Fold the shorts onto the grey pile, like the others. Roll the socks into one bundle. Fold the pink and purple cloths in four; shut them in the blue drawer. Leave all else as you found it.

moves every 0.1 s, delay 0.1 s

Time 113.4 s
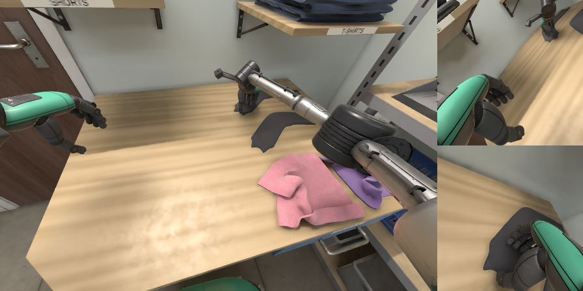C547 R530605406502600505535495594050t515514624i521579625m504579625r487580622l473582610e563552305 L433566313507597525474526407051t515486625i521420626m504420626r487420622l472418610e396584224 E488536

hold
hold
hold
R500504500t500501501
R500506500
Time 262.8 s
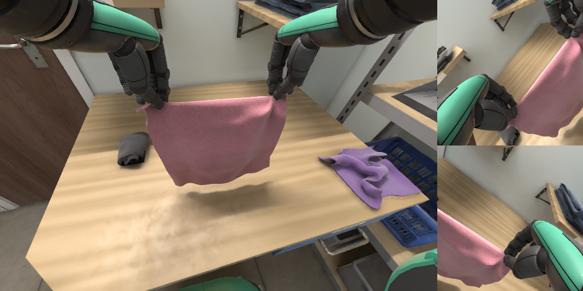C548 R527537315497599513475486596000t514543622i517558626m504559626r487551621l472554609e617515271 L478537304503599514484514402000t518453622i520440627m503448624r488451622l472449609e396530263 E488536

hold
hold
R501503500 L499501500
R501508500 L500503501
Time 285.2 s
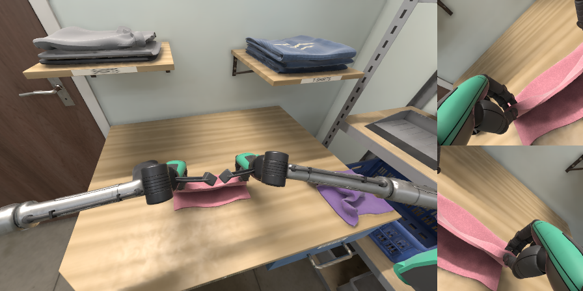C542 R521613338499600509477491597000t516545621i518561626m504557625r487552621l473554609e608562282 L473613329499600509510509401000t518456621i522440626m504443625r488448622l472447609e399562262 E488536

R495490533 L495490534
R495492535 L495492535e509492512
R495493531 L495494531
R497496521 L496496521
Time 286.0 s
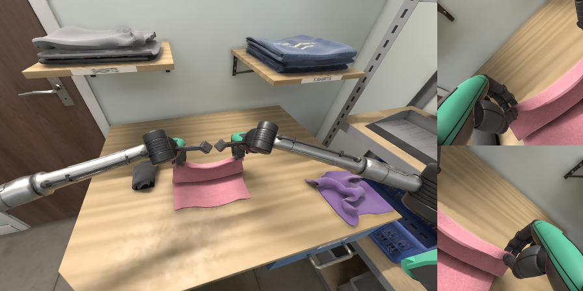C542 R519610353499600509477491597000t516545621i518561626m504557625r487552621l473554609e603563287 L470609344499600509510509401000t518456621i522440626m504443625r488448622l472447609e402559266 E488536

R505515473e510498489 L504515474
R504516478 L503516478
R503517481 L503517481
R502518483 L503518483
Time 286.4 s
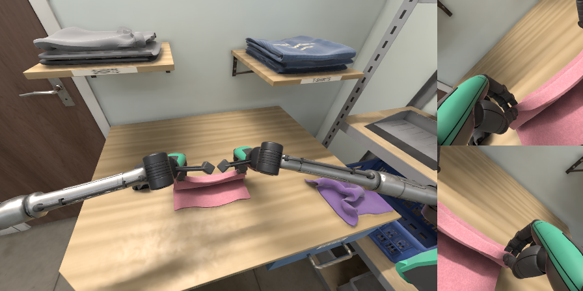C542 R520616342499600509477491597000t516545621i518561626m504557625r487552621l473554609e607563283 L472615334499600509510509401000t518456621i522440626m504443625r488448622l472447609e400563263 E488536

R502517486 L502517486e499505496
R502516488 L502516488
R502514491 L502514490
R501513492 L502513492
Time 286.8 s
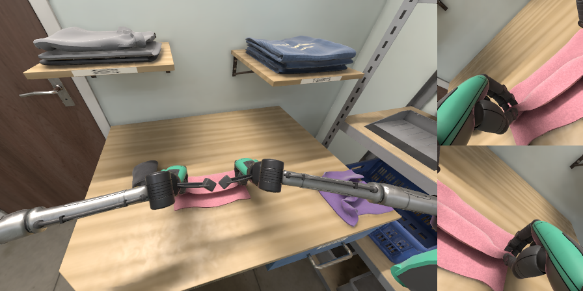C542 R521622336499600509477491597000t516545621i518561626m504557625r487552621l473554609e608565280 L473622328499600509510509401000t518456621i522440626m504443625r488448622l472447609e399566261 E488536

R501511494 L501511494
R500509496 L500508497
R500505498 L500505498m500509496
R500502500
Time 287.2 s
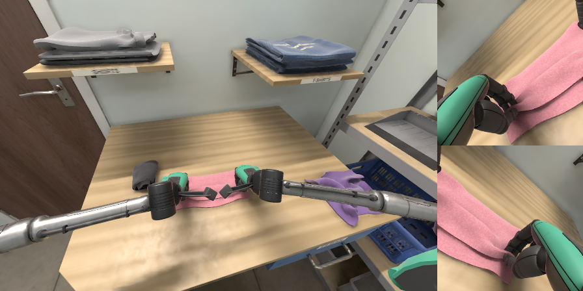C542 R522627334499600509477491597000t516545621i518561626m504557625r487552621l473554609e609566279 L473627325499600509510509401000t518456621i522440626m504443625r488449622l472447609e399568260 E488536

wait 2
L500501500
hold
R500499499t503522488i502479492 Lt501478489
R500499498t501512495i502485495m501495498r500503500l500503500 L500500498t500487495i498514495m501505498r500498500l500497500
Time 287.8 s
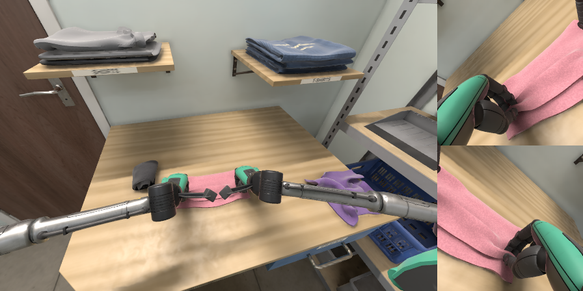C542 R522628334499600509477491597000t516545621i518561626m504557625r487552621l473554609e609566279 L473627325499600509510509401000t518456621i522441626m504444625r488448622l472447609e399568259 E488536

R501499497t499495501i501496498m500502500r500508500l500506500 L501499496t498504501i498503498m501498500r500492500l499492500
R501499496t497487502i500501499m500505500r500510500l500508500 L501499496t497512503i499498500m500495501l500492500
R501498495t497487503i500500499m500504500l500507500 L501499496t497513503i499499499m500496500r500492500l500493500
R501498496t498484502i500507500m500507500r500508500l500508500 L500498496t498515502i500493500m500493500r500492500l500492500
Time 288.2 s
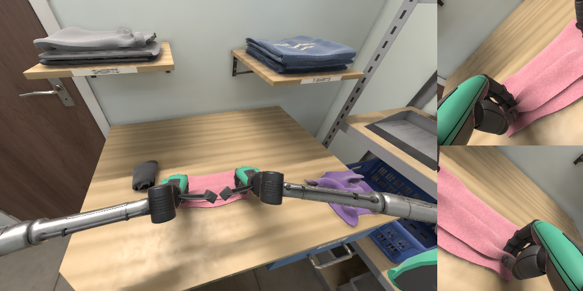C542 R522627333498600509477491597004t517540623i521560625m504559625r487558621l473559609e609566278 L473627324499600509510509401004t516460623i521441625m504441625r488442622l472440609e399569259 E488536

R501498496t499493501i500504500m500504500r500504500 L501498496t500505501i500497500m500497500r500496500l500496500
R500498496t500493500i500507500m500507500r500507500l500508500 L501498496t500507500i500493500m500493500r500493500l501492500
R500498495t500499500i500503500m500503500r500503500l500504500 L501498496t501501500i500497500m500497500r500497500l501497500
R500498495t500494500i500507500m500507500r500507500l500508500 L500498495t500506500i500492500m500493500r500492500l500492500
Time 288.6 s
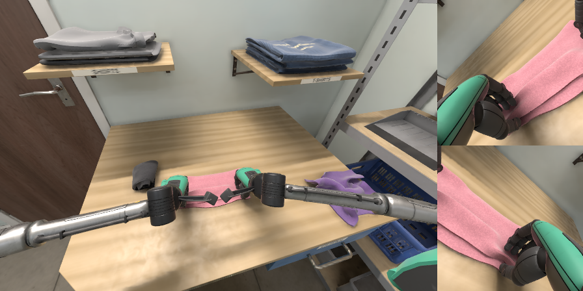C542 R522627331499600509477491597024t515527625i521566625m504566625r487566621l473568609e610566278 L474627322499600509510509401022t515472625i521435625m504435625r488435622l472433609e399569259 E488536

R501498496t500498500i500503500m500503500r500503500l500503500 L500497495t500502500i500498500m500498500r500498500l500498500
R501495496t500493500i500507500m500507500r500507500l500507500 L500495495t500507500i500494500m500494500r500493500l500493500
R501490495t500497500i500503500m500502500r500503500l500502500 L501491496t500502500i500498500m500498500r500498500l500498500
R500484495t500493500i500506500m500506500r500506500l500506500 L501485496t500507500i500493500m500493500r500493500l500493500
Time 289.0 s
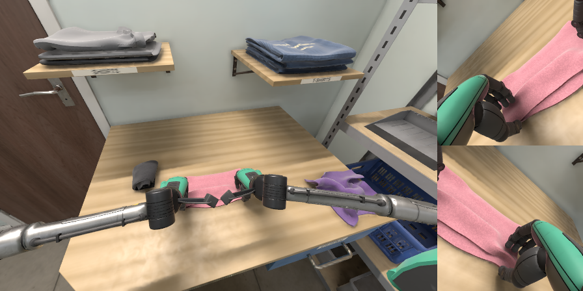C542 R523625329498600509477491597037t515521625i521573625m504574625r487574621l473576609e611565277 L474625320499600509510509401036t515478625i521428625m504428625r487427622l473425610e398568258 E488536

R500480497i500504500 L501480496t500506500r500495500e497491504
R500477498 L501477498
R500480499 L500479499i500498500m500498500
R500488500 L500487500
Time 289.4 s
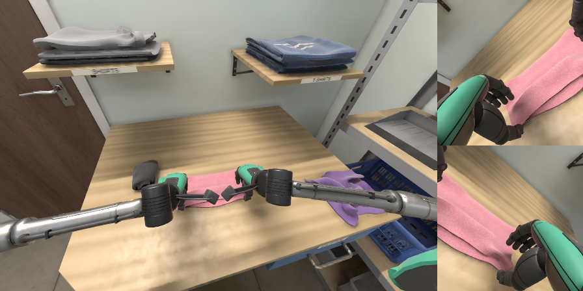C542 R523617328498600509477491597047t514516625i521578625m504578625r487578621l473580609e612562277 L474617319499600509510509401047t515484625i521422625m504422625r487422622l472420610e397565259 E488536

hold
R500499500
hold
hold
R504499501500499500500 L500498500500502500500
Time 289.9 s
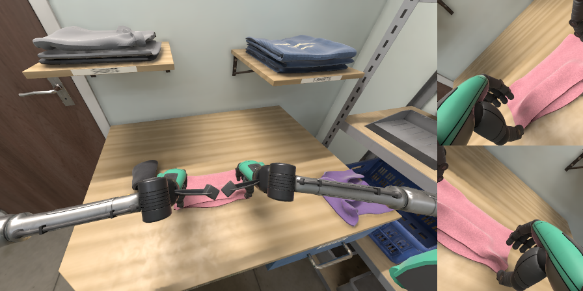C542 R523615327499600509477491597047t514515625i521578625m504578625r487578621l473580609e612561277 L474615319499600509510509401048t515485625i521422625m504422625r487422622l472419610e397564259 E488536

R509497503500498500500 L500496501500504500500t500499500i500501500m500501500
R518495506500496500500 L501492502500509500500
R526493508500494500500 L502489503500514500500l500501500
R531491510500492500500 L503487505500517500500
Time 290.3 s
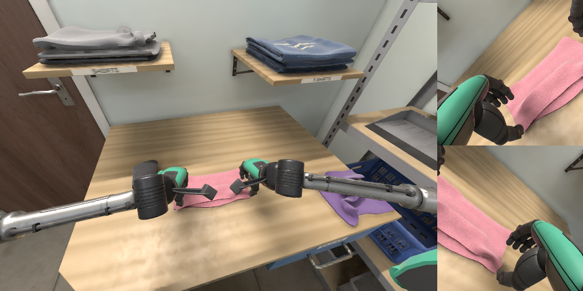C542 R528614329498600509473491596047t514515625i521578625m504578625r487578621l473580609e615558275 L475613319500600509501509400047t515484625i521422625m504422625r487422622l472419610e396563259 E488536

R531490510500491500500 L505488505500517500500r500501500
R530491510500492500500 L506491506500518500500e494487499
R528492510500494500500 L507495506500518500500
R526492509 L508498506500518500500
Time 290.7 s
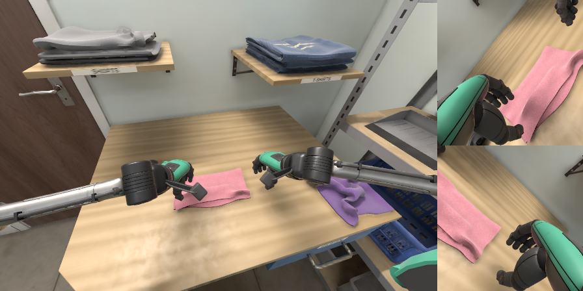C542 R540610333498600509462491592047t514515625i521578625m504578625r487578621l473580609e622546266 L477609322501600509477509403047t515484625i521423625m504422625r487422622l472420610e393559258 E488536

R524493508 L511500506499518500500t500499500i500501500m500501500
R522493507 L514499507499518501500
R521494507 L517500508499518501500
R520494507 L519500508499518501500
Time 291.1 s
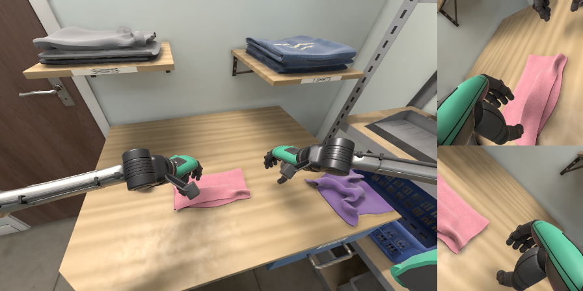C542 R549607337498600509461491592047t514515625i521578625m504578625r487578621l473580609e625539261 L482609324502600507453507412045t515483625i521423625m504423625r487422622l472420610e393556259 E488536

R519494507 L521500508499518500500l500501500
R519494507 L523500508499518500500e514493516
R519494507 L523501509499518500500e517493518
R520494506 L525501510499518501500
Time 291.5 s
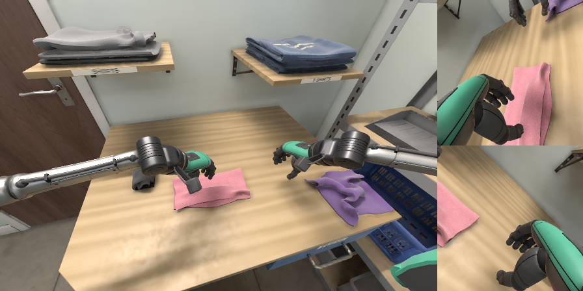C542 R557605340498600509461491592047t514515625i521578625m504578625r487578621l473580609e626535257 L490609328503600504432505427045t515483625i521423625m504423625r487423622l472421609e398554265 E488536

R521494507 L526502510499518501500r500501500
R523493507 L528501510500518501500
R525493508 L528502510500518500500t500499500i500501500m500501500r500501500
R527492508500502500500 L531506511500518501500
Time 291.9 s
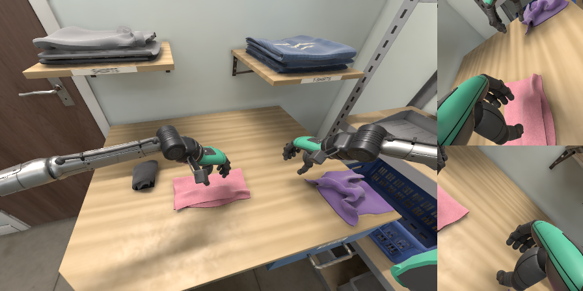C542 R566603342498600508461491592047t514515625i521578625m504578625r487578621l473580609e627531254 L501610332502600502416503446045t515483625i521423625m504423625r487423622l472421609e407553273 E488536

R530491509500503500500e501493491 L533511512499518501500i500501500r500501500
R532490510500504500500e501496491 L536517512499517501500l500501500
R532489510500504501500 L537521512500516501500
R527491507500503500500 L531519510501513501500
